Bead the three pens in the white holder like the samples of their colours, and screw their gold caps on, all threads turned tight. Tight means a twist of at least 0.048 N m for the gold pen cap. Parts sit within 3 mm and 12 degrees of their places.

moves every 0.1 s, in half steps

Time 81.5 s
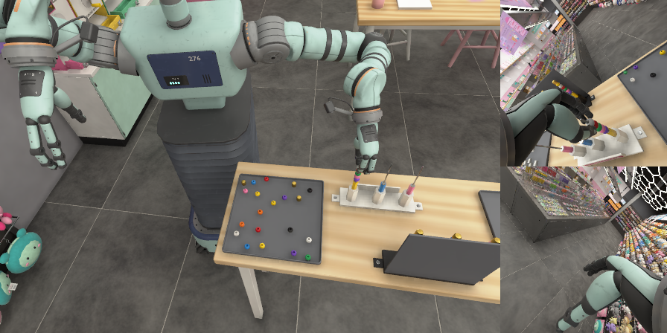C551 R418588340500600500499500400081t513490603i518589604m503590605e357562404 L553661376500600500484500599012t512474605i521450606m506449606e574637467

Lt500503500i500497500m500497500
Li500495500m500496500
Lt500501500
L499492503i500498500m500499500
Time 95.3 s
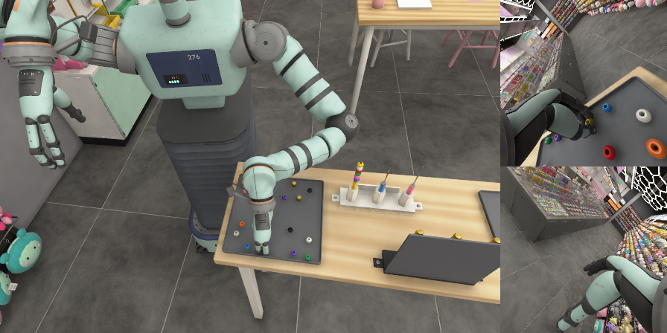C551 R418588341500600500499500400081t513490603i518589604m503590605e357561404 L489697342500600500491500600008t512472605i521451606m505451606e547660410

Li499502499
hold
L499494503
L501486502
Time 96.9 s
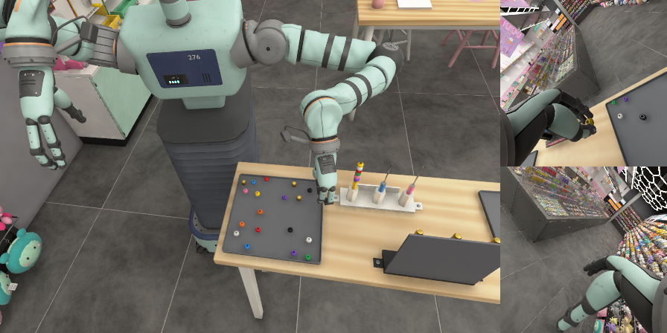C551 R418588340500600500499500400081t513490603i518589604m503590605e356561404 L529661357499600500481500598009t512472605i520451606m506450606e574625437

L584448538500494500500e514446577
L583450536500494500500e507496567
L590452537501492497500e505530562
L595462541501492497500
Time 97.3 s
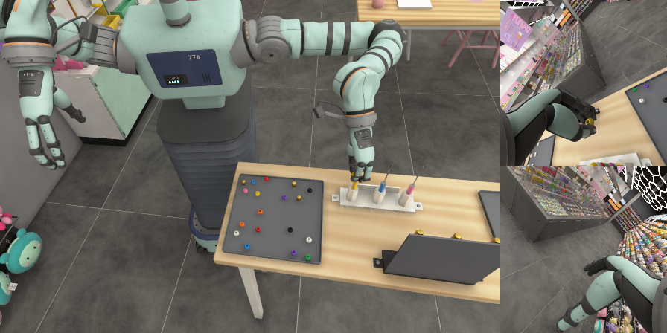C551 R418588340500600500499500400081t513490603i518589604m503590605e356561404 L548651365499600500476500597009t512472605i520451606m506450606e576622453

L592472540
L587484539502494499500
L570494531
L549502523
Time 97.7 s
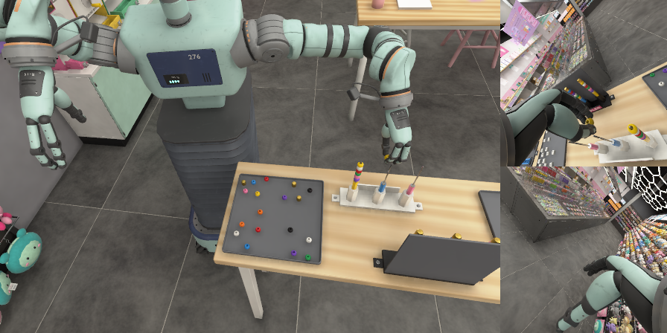C551 R418588340500600500499500400081t513490603i518589604m503590605e356561404 L565647372499600500473500596009t512472605i520451606m506450606e576630462

L526504512
hold
hold
hold
L497496504
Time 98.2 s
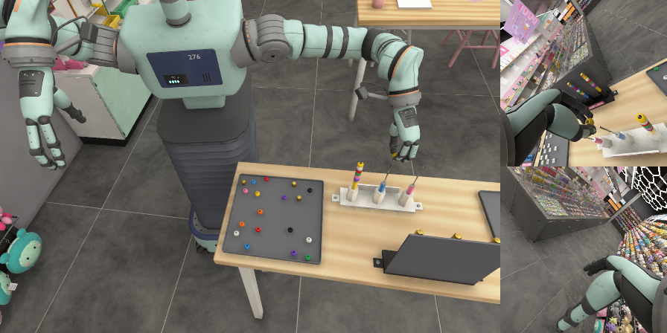C551 R418588340500600500499500400081t513490603i518589604m503590605e356561404 L570648373500600500472500596009t512472605i520451606m506450606e575632463

hold
hold
hold
hold
hold
hold
L496496502
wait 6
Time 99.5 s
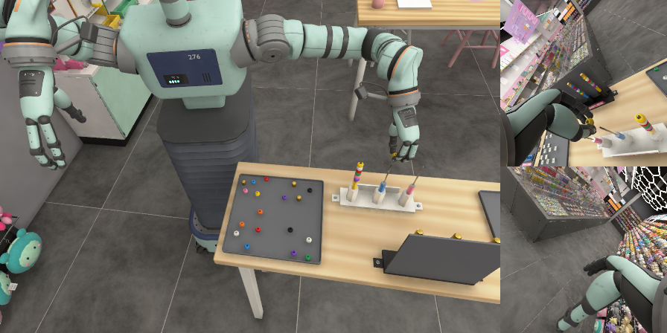C551 R418588340500600500499500400081t513490603i518589604m503590605e356561404 L570648373500600500472500596009t512472605i520451606m506450606e575632463

L499510503
L499526503
L496526502
L497518504499500498500
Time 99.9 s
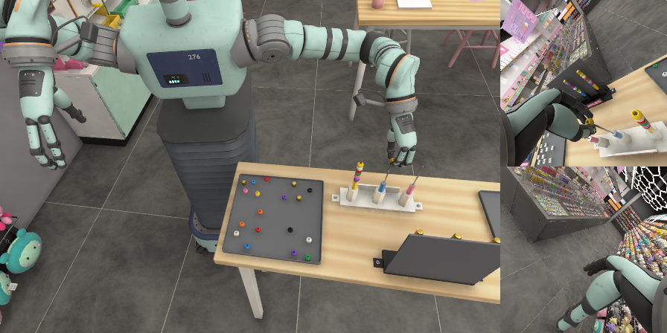C551 R418588340500600500499500400081t513490603i518589604m503590605e357561404 L570653373500600500472500596009t512472605i520451606m506450606e575635464

L499512503
L498514501e496518497
L498526501e494526501
L497536504e491530504
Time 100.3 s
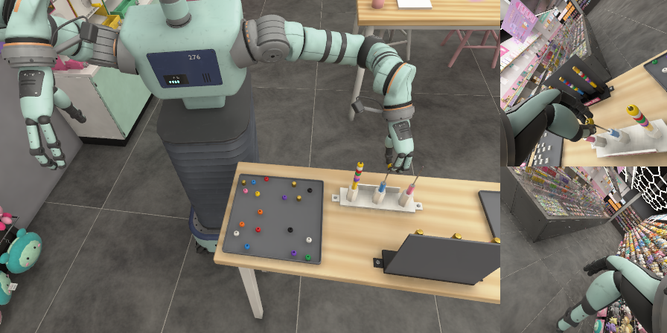C551 R418588340500600500499500400081t513490603i518589604m503590605e357561404 L570659373500600500472500596009t512472605i520451606m506450606e574639465

L497538504
L499538503
L499536503
L498532501
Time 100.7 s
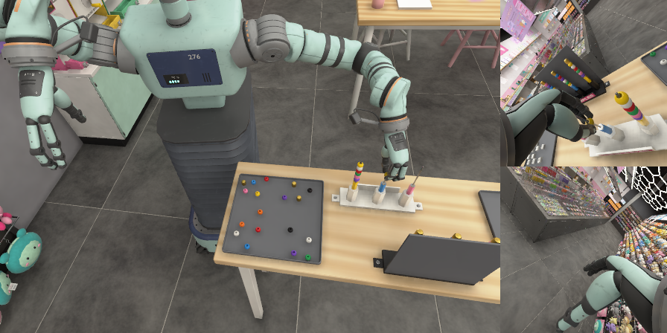C551 R418588340500600500499500400081t513490603i518589604m503590605e357561404 L570668373500600500472500596009t512472605i520451606m506450606e571645466

L498528501
L496524502t501498500i500502500
L497516504t500499500i500501500
L499506503t500501500i500499500m500499500
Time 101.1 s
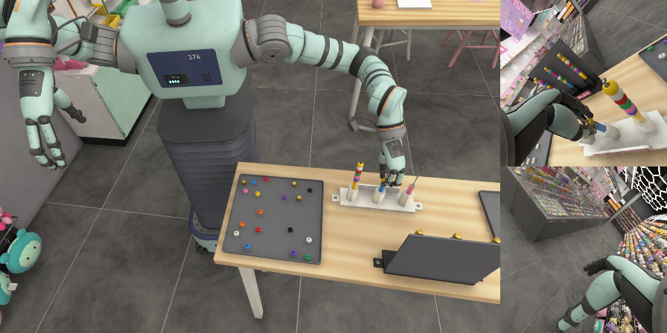C551 R418588340500600500499500400081t513490603i518589604m503590605e357561404 L570673373500600500472500596009t512472605i521451606m506450606e570648467

Lt500501500m500498500
Lt500502500i500498500m500497500
Lt500503500i500497500m500497500
Lt500504500i500496500m500497500
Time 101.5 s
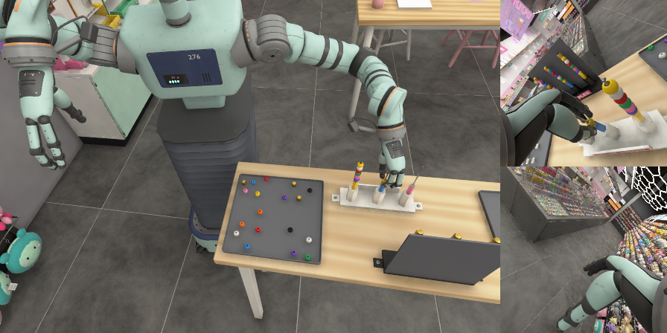C551 R418588340500600500499500400081t513490603i518589604m503590605e357561404 L570673373500600500472500596015t512475605i521448606m506447606e570649467

Lt500502500
hold
Le497508495
Le484540485
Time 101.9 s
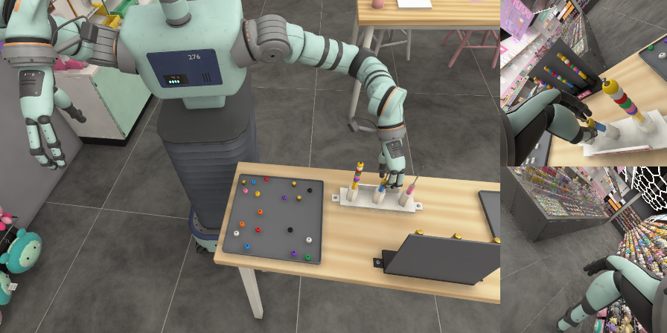C551 R418588340500600500499500400081t513490603i518589604m503590605e357561404 L570673373500600500472500596018t512476605i521446606m506445606e569649467

Le467568473
Le459576464
Le456572459
Le459558460
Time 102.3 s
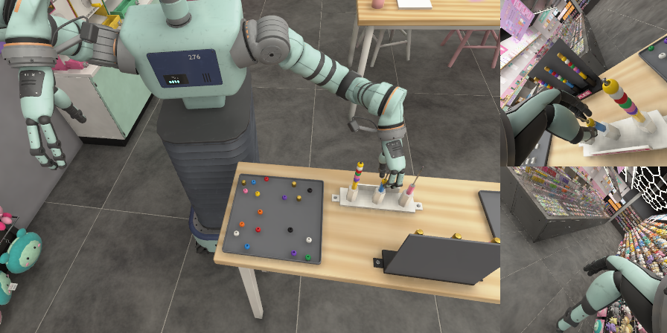C551 R418589340500600500499500400081t513490603i518589604m503590605e357561404 L570673373500600500472500596018t512476605i521446606m506445606e561665460

hold
hold
hold
hold
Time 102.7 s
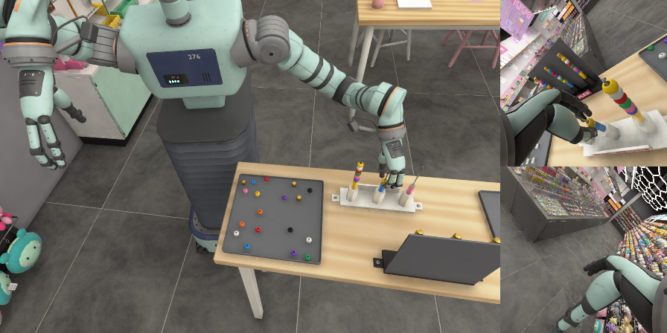C551 R418588340500600500499500400081t513490603i518589604m503590605e357561404 L570673373500600500472500596018t512476605i521446606m506445606e558668458

hold
L496472502
L496446502e525470488
L499422503e536452483
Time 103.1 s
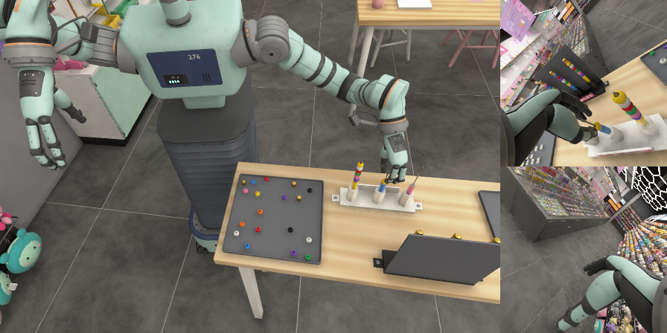C551 R418588340500600500499500400081t513490603i518589604m503590605e357561404 L570666373500600500472500596018t512476605i521446606m506445606e561665457

L496408502e544434481
L481410489500496500500e543424475
L461428474498492501500
L443472458498488501500
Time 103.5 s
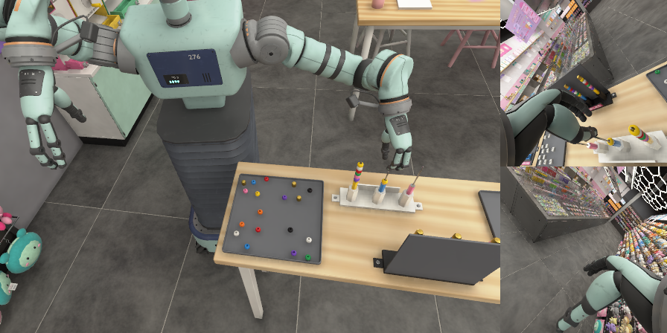C551 R418588340500600500499500400081t513490603i518589604m503590605e357561404 L566650370500600500469500595018t512476605i521446606m506445606e570649452

L429514447500486500500
L425536445500486500500e495494443
L427544444498484501500e485508436
L427548444498482501500e481514432
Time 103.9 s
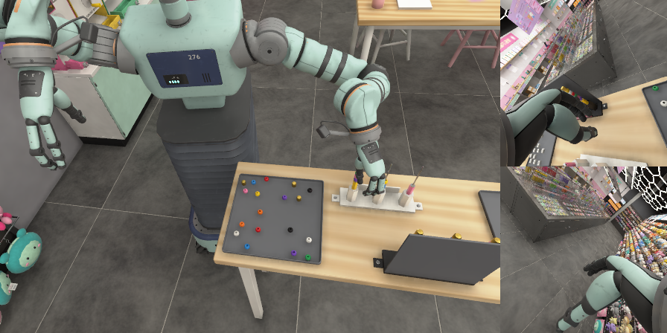C551 R418588340500600500499500400081t513490603i518589604m503590605e357561404 L549658357501600501457500590018t512476605i521446606m506445606e570645440

L426550446498482501500e472520427
L427552448498482501500e462532425
L429550447498484501500e452538427
L427552448498484501500
